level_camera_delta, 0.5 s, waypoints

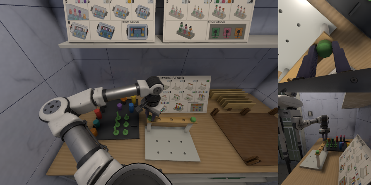R 64 462 327, 0 100 0, -79 0 62, 28. Base. Camera 637, 0 65 76, 100 0 0

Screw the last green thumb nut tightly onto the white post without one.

R501501500500618500491 B500500500
